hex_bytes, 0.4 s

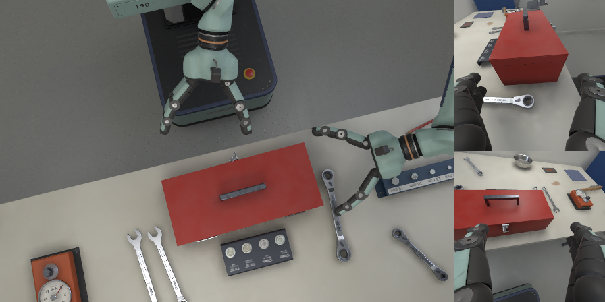R -38 866 218, -9 64 -76, -99 -13 1, 152, tips 0 -92 177, 15 90 178, -15 90 178. L 263 982 131, -84 50 -21, -25 0 97, 152, tips 0 103 170, 15 -102 171, -15 -100 172. Camera 1056, 1 98 18, 100 -1 0

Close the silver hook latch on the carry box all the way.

90285A6CC87970E8120008008008008008008008008008009098054DF80080080000080088778D80077C79E800772793
